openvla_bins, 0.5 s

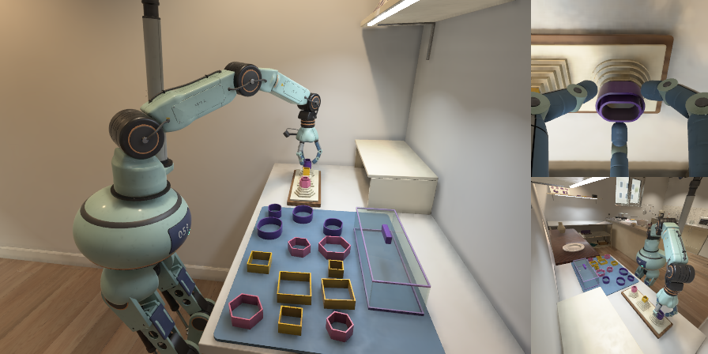R 179 -74 1311, 1 93 38, 64 -30 71, 50, tips 0 -33 146, 28 16 146, -29 16 146. Base. Camera 525, -2 -92 -38

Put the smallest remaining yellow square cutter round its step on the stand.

127 137 52 129 147 135 91 128 128 128 129 128 128 128 128 128 128 128 128
